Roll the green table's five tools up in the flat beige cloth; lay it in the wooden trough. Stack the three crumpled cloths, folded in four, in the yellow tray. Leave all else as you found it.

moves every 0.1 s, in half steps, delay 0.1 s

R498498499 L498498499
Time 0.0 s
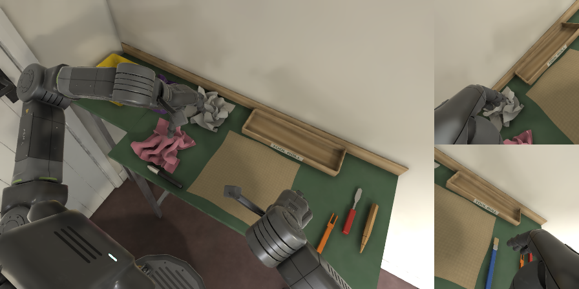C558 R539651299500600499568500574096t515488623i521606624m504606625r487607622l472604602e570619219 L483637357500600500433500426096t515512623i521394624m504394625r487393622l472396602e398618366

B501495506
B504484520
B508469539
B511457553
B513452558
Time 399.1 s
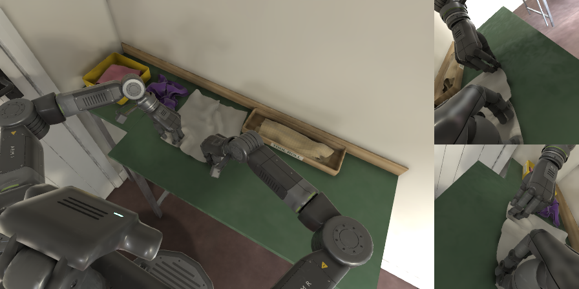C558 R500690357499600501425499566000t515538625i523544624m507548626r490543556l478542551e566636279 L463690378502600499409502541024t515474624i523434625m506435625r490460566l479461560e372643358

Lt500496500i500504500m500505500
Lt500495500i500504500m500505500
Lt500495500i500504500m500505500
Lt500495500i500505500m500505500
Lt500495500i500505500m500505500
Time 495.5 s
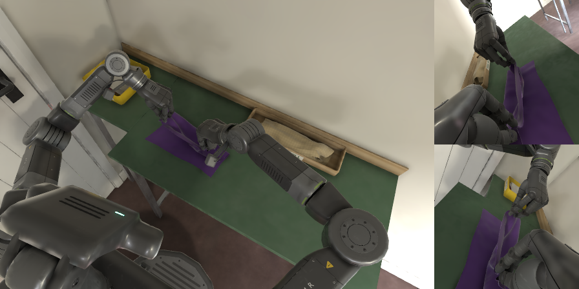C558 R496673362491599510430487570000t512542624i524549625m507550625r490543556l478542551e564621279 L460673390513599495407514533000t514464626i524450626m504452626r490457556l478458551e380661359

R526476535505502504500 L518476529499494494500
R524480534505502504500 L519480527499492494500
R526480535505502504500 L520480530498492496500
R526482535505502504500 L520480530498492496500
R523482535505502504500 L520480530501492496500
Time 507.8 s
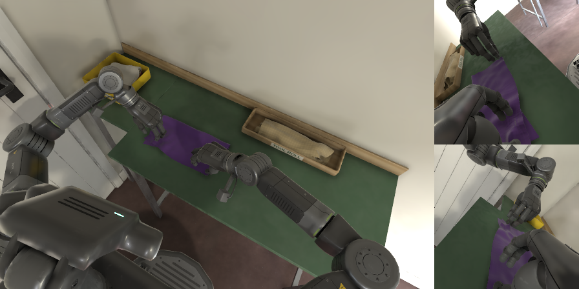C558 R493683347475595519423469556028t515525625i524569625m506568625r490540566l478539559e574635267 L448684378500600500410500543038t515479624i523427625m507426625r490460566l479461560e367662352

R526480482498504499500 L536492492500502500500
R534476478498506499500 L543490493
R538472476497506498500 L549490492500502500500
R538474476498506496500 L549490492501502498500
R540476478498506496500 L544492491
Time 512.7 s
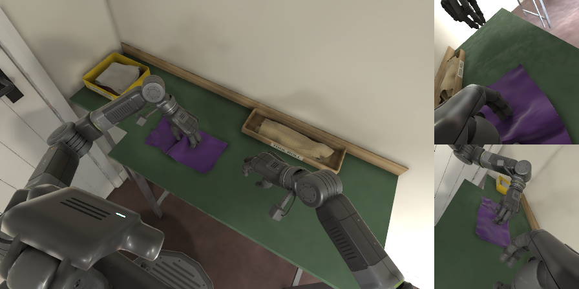C558 R530667331486598516436479574028t515525625i524569625m506568625r490540566l478539559e583629235 L478690375501600500411501546042t515484624i523427625m506427625r490460566l479461560e392668359

Lt500495500i500504500m500505500
Lt500495500i500504500m500505500
Lt500494500i500504500m500505500
Lt501494500i500504500m500505500
Lt501494500i500504500m500505500
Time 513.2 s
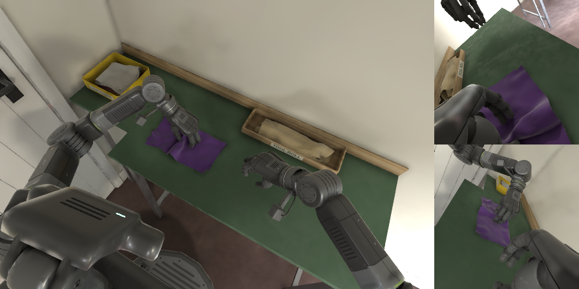C558 R530667331486598516436479574028t515525625i524569625m506568625r490540566l478539559e583629235 L478690375501600500411501546029t514479625i523434625m506435625r490460566l479461560e392668359

Lt501494500i500504500m500505500
Lt500493500i500504500m500505500
Lt500493500i500504500m500505500
Lt500492499i500505500m500506499
Lt501492499i500505500m500506500
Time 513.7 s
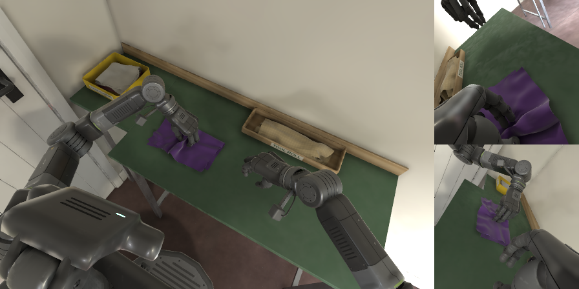C558 R530667331486598516436479574028t515525625i524569625m506568625r490540566l478539559e583629235 L478690375501600500411501546017t514473625i523440625m507442626r490460566l479461560e392668359

Lt501492499i500505500m500505500
Li500505500m500505500
Lt500495500i500506500m500506500
Lt500495500i500506500m500506500
Lt500494500i500507499
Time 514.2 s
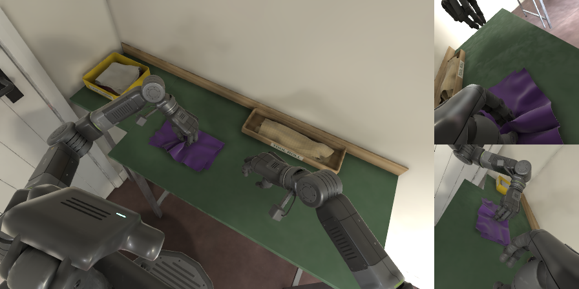C558 R530667331486598516436479574028t515525625i524569625m506568625r490540566l478539559e583629235 L478690375502600500411502546004t515467625i524446626m507449626r490460566l479461560e392668359

Lt500495499i500503499m499503499
Lt501488497i499505498m499507497r500500499l500500499
Lt502481494i498508497m498510495r500500497l500500497
Lt502477492i497508497m498511494
Lr500500497
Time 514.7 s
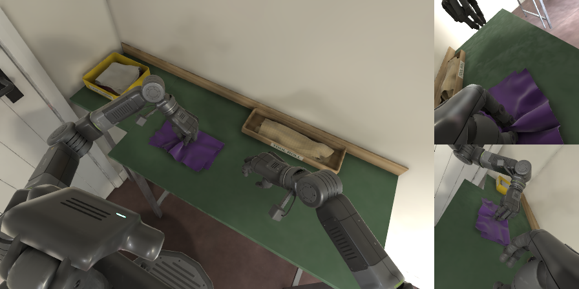C558 R530667331486598516436479574028t515525625i524569625m506568625r490540566l478539559e583629235 L478690375502600500411502546000t515466626i524453625m506451626r490460564l479461558e392668359

Lr500500497l501499498
Ll501499498
Lr500500497l501499498
Lr500500497l500500498
Ll500500498
Lr500499498l500500498
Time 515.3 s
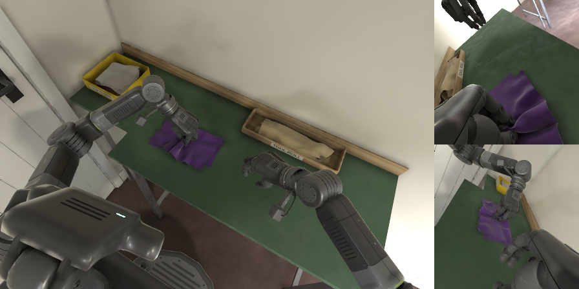C558 R530667331486598516436479574028t515525625i524569625m506568625r490540566l478539559e583629235 L478690375502600500411502546000t514466625i522452625m502453625r490460559l479460554e392668359

Lr500499498l500499498
hold
Lr499499499l500499498
hold
Lr500498499
hold
Lr500498499
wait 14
L498494499
L498484499
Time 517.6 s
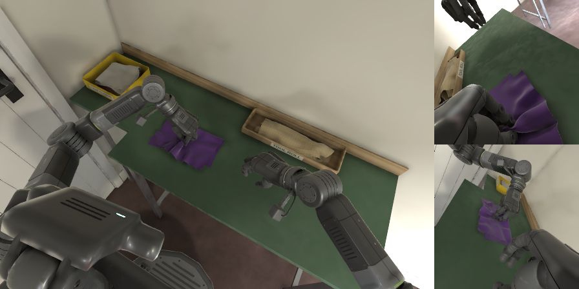C558 R530667331486598516436479574028t515525625i524569625m506568625r490540566l478539559e583629235 L478690375501600500411501546000t514466625i522452625m502453625r490457556l478458551e392668359

L498468499
L497456498
L497450498e506472509
L498452499
L498452499
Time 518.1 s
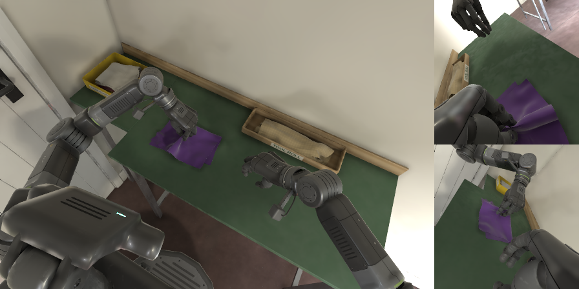C558 R530667331486598516436479574028t515525625i524569625m506568625r490540566l478539559e583629235 L477680375502600500411502546000t515465625i523451625m502454625r490457556l478458551e392663361

L498452499
R498498499 L497452500
L498454499
L498452499
L498452499
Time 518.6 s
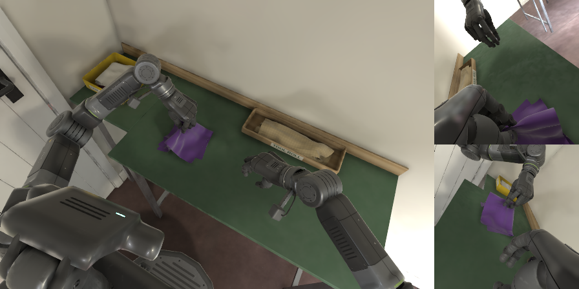C558 R530667331486598516436479574028t515525625i524569625m506568625r490540566l478539559e583629235 L477670375502600500411502546000t515465625i523451625m502454625r490457556l478458551e394659362

L498452499
L498454499
L498454499
L498458499
L497468498
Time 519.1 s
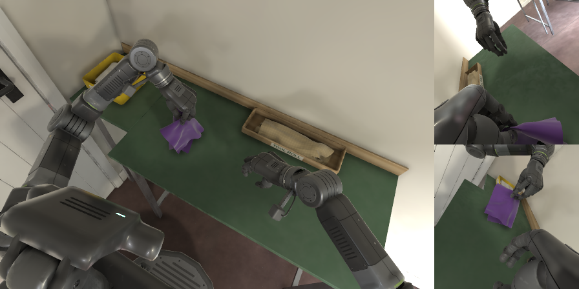C558 R530667331486598516436479574028t515525625i524569625m506568625r490540566l478539559e583629235 L477658375502600500411502546000t515465625i523451625m502454625r490457556l478458551e398652364

L498478499
L498488499
L498494499
hold
hold
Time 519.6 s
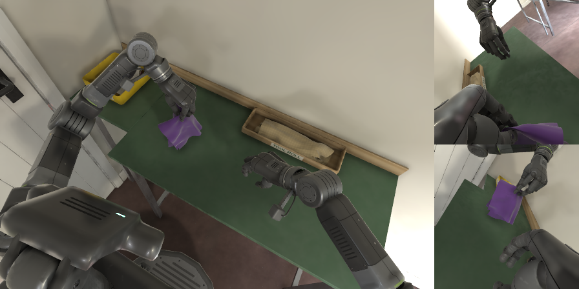C558 R530667331486598516436479574028t515525625i524569625m506568625r490540566l478539559e583629235 L477655375502600500411502546000t515465625i523451625m502454625r490457556l478458551e399651364

hold
hold
hold
hold
hold
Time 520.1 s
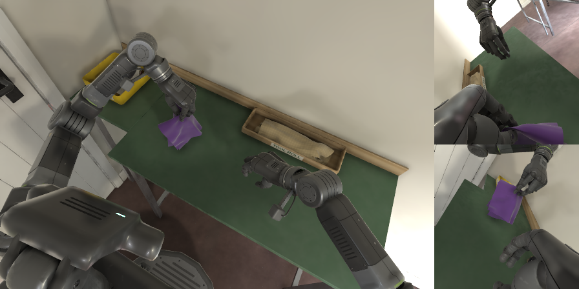C558 R530667331486598516436479574028t515525625i524569625m506568625r490540566l478539559e583629235 L477655375502600500411502546000t515465625i523451625m502454625r490457556l478458551e399651364

hold
hold
hold
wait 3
L488494503500494500500
L474488508500486500500
